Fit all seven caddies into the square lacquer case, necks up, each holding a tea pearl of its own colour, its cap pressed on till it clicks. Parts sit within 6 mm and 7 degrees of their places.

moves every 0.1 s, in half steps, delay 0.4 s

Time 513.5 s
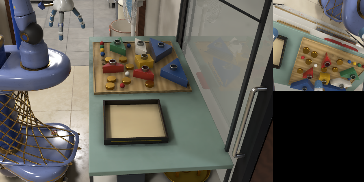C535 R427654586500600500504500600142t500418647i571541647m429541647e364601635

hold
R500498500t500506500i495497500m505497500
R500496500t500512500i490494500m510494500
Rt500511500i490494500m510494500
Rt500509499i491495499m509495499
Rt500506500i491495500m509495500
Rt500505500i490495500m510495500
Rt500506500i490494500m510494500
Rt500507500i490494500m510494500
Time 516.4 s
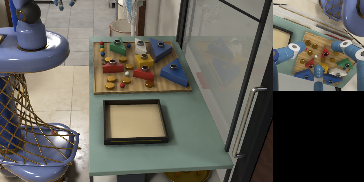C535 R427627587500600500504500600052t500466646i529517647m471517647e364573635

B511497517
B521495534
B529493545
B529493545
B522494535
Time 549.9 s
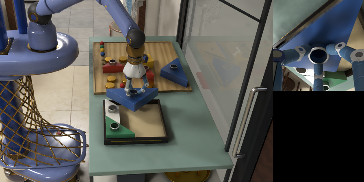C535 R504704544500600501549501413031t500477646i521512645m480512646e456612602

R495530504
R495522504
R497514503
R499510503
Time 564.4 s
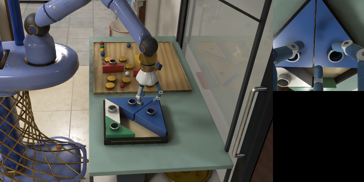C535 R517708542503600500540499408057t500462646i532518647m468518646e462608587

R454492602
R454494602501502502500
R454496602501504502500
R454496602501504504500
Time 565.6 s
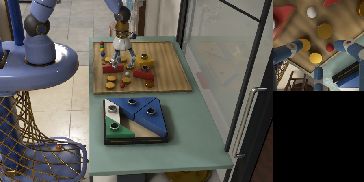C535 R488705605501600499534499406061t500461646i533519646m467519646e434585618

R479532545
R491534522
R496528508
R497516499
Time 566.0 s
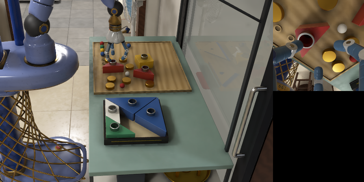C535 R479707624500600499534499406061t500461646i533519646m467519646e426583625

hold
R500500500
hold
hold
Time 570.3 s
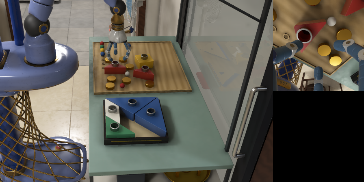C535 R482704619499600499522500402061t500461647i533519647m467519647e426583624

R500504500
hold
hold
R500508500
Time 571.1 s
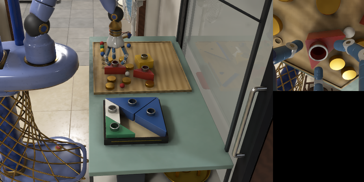C535 R480714625500600500521500402061t500461647i533519647m466520647e431587629

Rt500503500i496498499m504498499
Rt500511496i486492494m514492494
Rt500501500i499499500m503498500
Rt500508497i490494496m509495496
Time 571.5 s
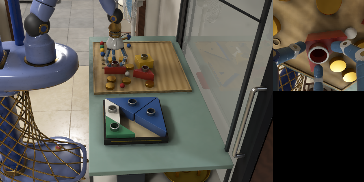C535 R480716625500600500521500402047t500469647i527516647m472516647e432588630

Rt500516494i480488490m519489491
Rt500518492i477487487m522488488
R500498500t500516493i479488489m520489490
R500488500i481488489m519489490
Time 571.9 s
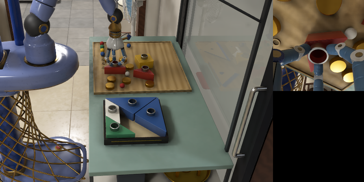C535 R480716625501600500521500402033t500475646i521512646m479512646e432588630

R499474498i481488490
R502456493t500515494
R506442481m519490491
R516442454t500517493i479488489m521489489
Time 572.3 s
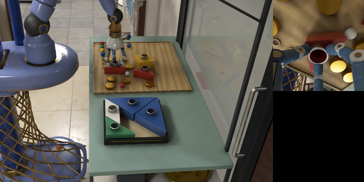C535 R480716625501600500521500402031t500476646i520512646m479512646e432588630

R525452429t500518492i478486487m523488488
R532466407
R536474399m522487488
R537482395i478487487m521488488
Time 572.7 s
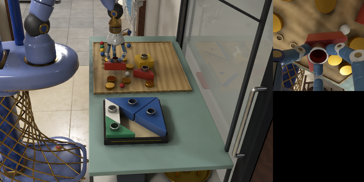C535 R481708624501600500521500402031t500476646i520512646m479512646e427584627

R537486395498498501500t500517492
R536490393
R536494393
R537496395e547524472
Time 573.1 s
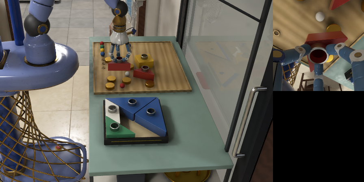C535 R487700606500600501521500402031t500476646i520512646m480512646e428582619

R537496395
R535498396
R534498394
R536500393
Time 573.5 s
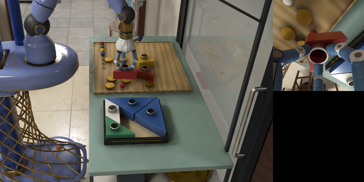C535 R494698584500600500522500402031t500476646i520512646m480512646e437585612

R537502395
R537502395
R535502396
R534504394
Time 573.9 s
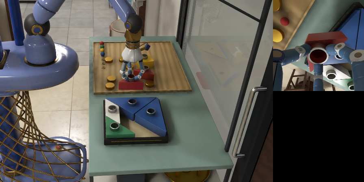C535 R502698562500600500522500402031t500476646i520512646m480512646e448591603

R537506395
R537504395
R535504398
R532504405
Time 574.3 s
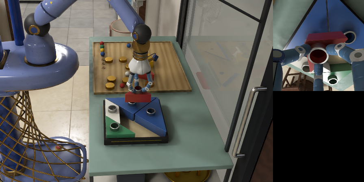C535 R510698540500600500522500402031t500476646i520512646m480512646e457601591

R528506419
R521504442
R514502466
R508500485
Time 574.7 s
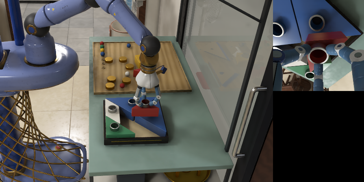C535 R517699518499600500522500402031t500476646i520512646m480512646e463614574

hold
hold
hold
hold
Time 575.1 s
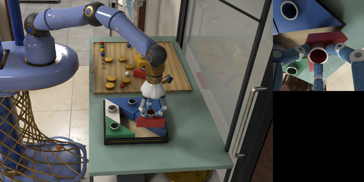C535 R521700505499600500522500402031t500476646i520512646m480512646e465627562

hold
R499500503
hold
hold
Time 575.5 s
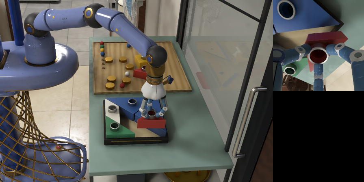C535 R522700504500600500522500402031t500476646i520512646m480512646e464627561

hold
R502504499502494499500
R503510501502490499500
R500520500
R500528500
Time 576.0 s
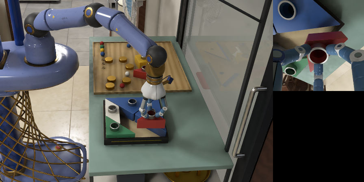C535 R522700505500600500522500402031t500476646i520512646m480512646e464627562

R500534500
R500536500
R502538499
R501536497
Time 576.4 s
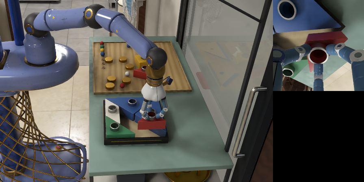C535 R522702505500600501526500404031t500476646i520512646m480512646e465628561

R503530497
R505524496
R504516499
R500512500
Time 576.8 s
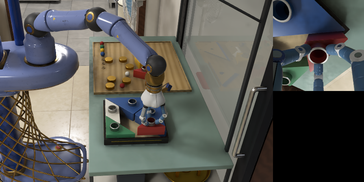C535 R522710505500600501526501403031t500476646i520512646m480512646e466631561

R500504500
hold
hold
Rt500518492m522489488
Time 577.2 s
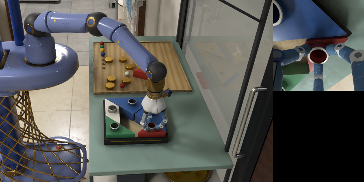C535 R523716504500600501526500403031t500476646i520512646m480512646e466635559

hold
R499500498
Rt500513494i483489491m517491491
R499502498t500505499i494496498m506497498
Rt500499500i500501500m499500500
Rt500499500i501501500m499501500
R499498498t500499500i501501500m499501500
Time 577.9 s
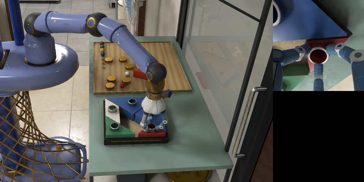C535 R523716504500600500526500403031t500476646i520512646m480512646e466636559

R498486501t500498500i501501500m498501500
R499474503t500495500i505503500m495503500
R500466519t500493500i506503500m495503500
R499466540t500498500i503501500m498501500e506456542
R499470572500502500500t500495500i505503500m495503501
R498478596498504501500t500493500i507504500m493504501
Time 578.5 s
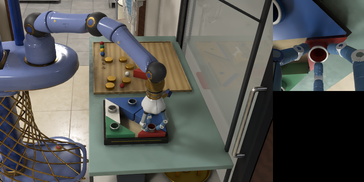C535 R523715504501600500526500403037t500473647i523513646m477513646e466635559

R497484611501506502500
R497486617501508502500
R497490619501508502500
R497492617501506502500
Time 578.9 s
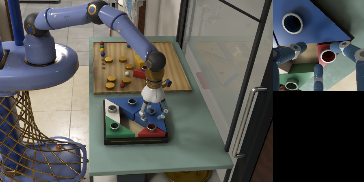C535 R523708514501600500525500403050t500466647i528517646m472516646e467626567

R497494617501506502500
R497494617501506502500
R495494618501506502500e483474575
R495494618501508502500
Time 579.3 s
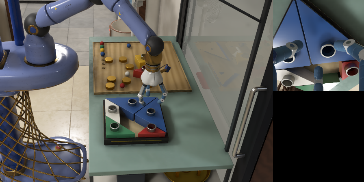C535 R522706539501600500520500402061t500461647i534520646m467519647e465613585

R497496617501508502500
R497498617500506500500
R497500617500506500500
R497498617500506500500
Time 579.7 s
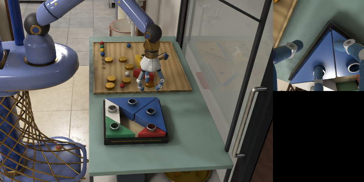C535 R521705563500600500516500401061t500461647i534520646m467519647e462606601

R497500617503506501500
R497502617503506501500
R495504618501508502500
R495504618500508500500
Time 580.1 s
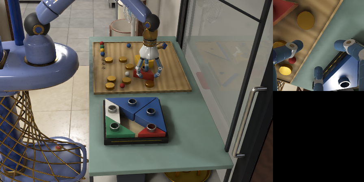C535 R520705588501600499510499401061t500461647i534520646m467519647e457602615

R495504618500506500500e479514558
R496506615502504499500e483518556
R496510613502504499500
R496516607
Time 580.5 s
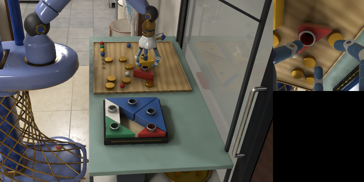C535 R520705612500600499505499400061t500461647i534520646m467519647e452602627

R497524585
R499532559
R499532530
R499530509
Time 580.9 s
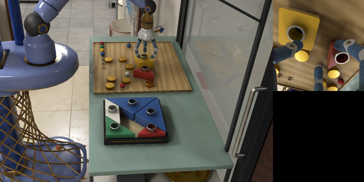C535 R519707636500600499502499400061t500461647i534520646m467519647e448605639

R500518500
hold
R500498500500500500500
hold
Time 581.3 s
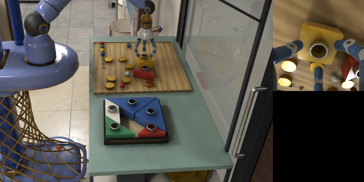C535 R518713647500600499502499400061t500461647i534520646m467519647e448610645

R500500500
R501504497
R501508496t500503500i498499500m503498500
Rt500508500i493496500m508495500
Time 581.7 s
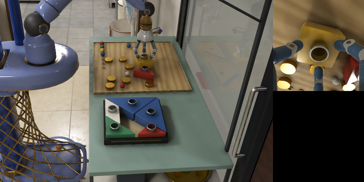C535 R518715647500600500502500400061t500461647i534520646m467519647e449611645

Rt500512500i490494500m511494500
R500500500t500512500i490494500m511494500
Rt500505500i491495500m505497500
Rt500505500i496497500m504498500
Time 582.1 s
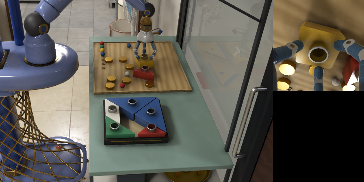C535 R519716646500600500502500400058t500463647i533519646m468518647e449611645

Rt500503499i497498499m504497498
Rt500510496i490494495m513492494
R500498500t500513494i485491492m517490491
R500486500t500511496i487493494m515491493
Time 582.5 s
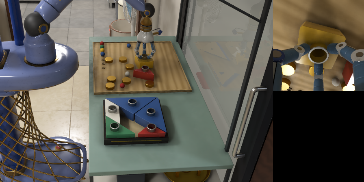C535 R519716646500600500502500400035t500474647i522513647m478513647e449612645

R499470498m514492493
R499450492m514491493
R497434480501498502500
R496432449501492502500t500512495i486492493m515490492
R494442418500488500500t500513494i484491492m517490491
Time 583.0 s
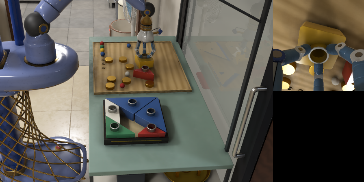C535 R519714646500600500502500400031t500476646i521512646m480512646e449611645

R491458398500486500500t500515493i483490491m519489490
R490468387498484501500
R491478383499482503500i482490491m519488490
R491484383501482502500t500515493i481489490m520487489
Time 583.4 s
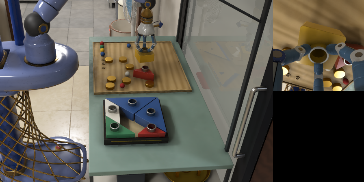C535 R518702639500600500505500400031t500476646i521512646m480512646e446604640

R491490383500482500500
R490492381498482501500e509490453
R488494382498482501500e512496454
R489498384500482500500t500516493
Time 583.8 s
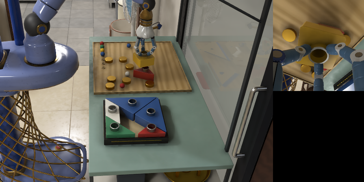C535 R516696616500600500517500402031t500477646i521512646m480512646e445596629

R491500383500482500500
R491500383498482501500
R489502384498482501500
R488502382500482500500
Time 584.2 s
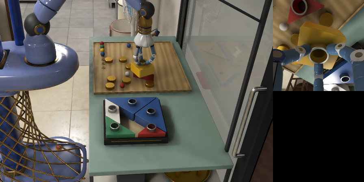C535 R514695591500600500530500405031t500477646i521512646m480512646e447594618

R490504381500482500500
R490506381499482498500
R489508384497484499500
R489508384498486501500
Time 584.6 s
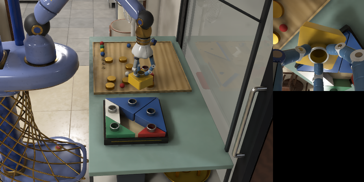C535 R511695567499600500543501410031t500477646i521512646m480512646e451594606

R489508384500490500500
R489508386499494498500
R490508394
R491508408e514538447
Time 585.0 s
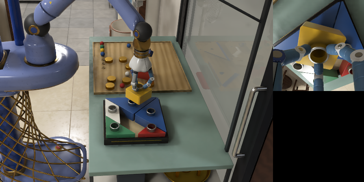C535 R509697542499600500554501416031t500477646i521512646m480512646e455598592

R492506433
R497504459
R498500482
hold
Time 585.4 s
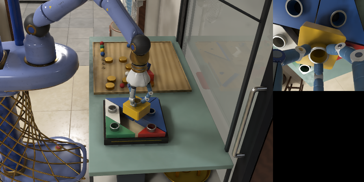C535 R507699519499600501557501418031t500477646i521512646m480512646e458605577

hold
hold
R503506501
R503514503
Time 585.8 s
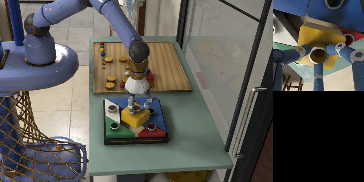C535 R506700511500600500557500418031t500477646i521512646m480512646e459610571

R501524502
R500528500
R500534500
R500536500
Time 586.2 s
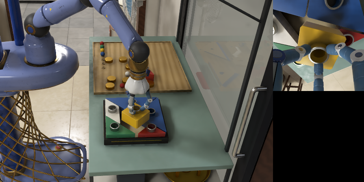C535 R507701512500600500557500418031t500477646i521512646m480512646e459610571

R500538500
R499536498
R501530497
R501524497
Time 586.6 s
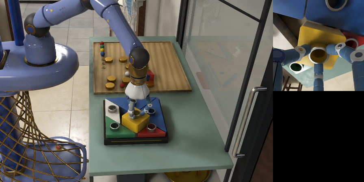C535 R507707512500600500557500418031t500477646i521512646m480512646e461612571

R501518497
R502510499
hold
hold
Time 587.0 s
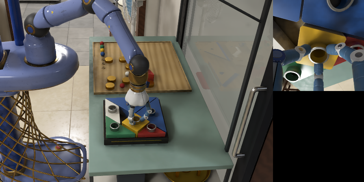C535 R507714512500600500557500418031t500477646i521512646m480512646e462616569

hold
R500502500t500512495i486492493m515491492
R500504500t500504499i495497498m505497498
R500502500t500499500i501500500m499500500
R500498500t500499500i501501500m499500500
R500488500t500498500i501501500m499501500
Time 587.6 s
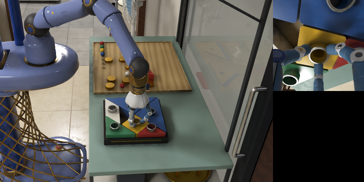C535 R507716511500600500557500418031t500477646i521512646m480512646e463617569

R499478503t500498500i502501500m498501500
R502468518500498500500t500494500i505502500m495503500
R504466539500496500500t500497500i502501500m497501500
R508472569500492500500t500493500i506503500m494503500
R510480594500488500500t500491500i508505500m492505500
R513484609501484502500
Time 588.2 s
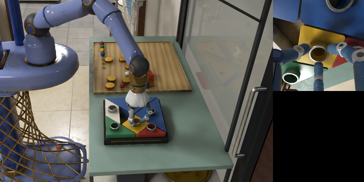C535 R507714512500600500557500418036t500474646i523514646m478513646e462616569

R513486614501482502500m495503500
R513490616501480502500
R511490616503480501500e488472565
R513492616502480499500
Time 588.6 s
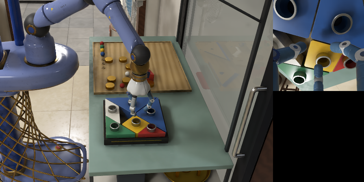C535 R509709525501600500561499421051t500466646i529517646m471517647e460608578

R513492616500480500500
R513494616501480502500
R513496616501482502500
R511498616501482502500
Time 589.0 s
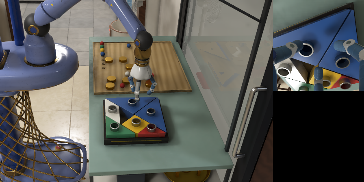C535 R511706549500600500572500430061t500461646i533520646m466520647e458601592

R511498616502480499500
R513500616502482499500
R513504616502486499500
R513506614500490500500
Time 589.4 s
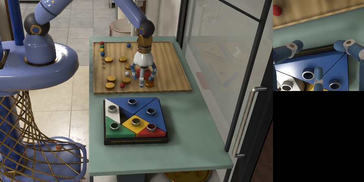C535 R514705573500600500581500441061t500461646i533520646m466520647e454597604

R512512606500492500500
R509522583
R506532557
R503534528
